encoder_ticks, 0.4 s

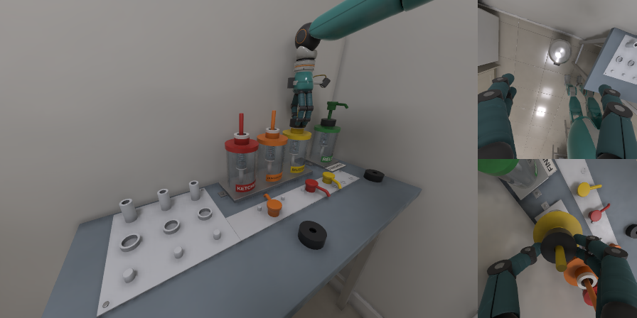R joints 84 95 -88 70 109 -80 -145, 427 -603 194, -4 2 -100, -72 70 4, 45, tips 0 -30 145, 12 31 146, -12 31 146. L joints 116 74 -86 88 -68 97 -51, 490 290 369, 0 0 -100, 0 -100 0, 126, tips 0 75 145, 12 -74 147, -12 -74 147. Torso joints 473. Base. Head -45 24. Camera 174 -65 295, 65 -64 -41, -70 -71 0
3004,3124,1052,2839,3292,1133,400,45,0,-30,145,12,31,146,-12,31,146,3370,2895,1072,3049,1275,3157,1463,126,0,75,145,12,-74,147,-12,-74,147,473,0,0,2048,1540,2320

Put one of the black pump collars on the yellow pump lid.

2990,3118,1051,2837,3295,1148,398,29,0,-2,135,12,7,140,-12,7,139,3370,2893,1071,3047,1274,3157,1463,126,0,75,145,12,-74,147,-12,-74,147,473,0,0,2048,1541,2321
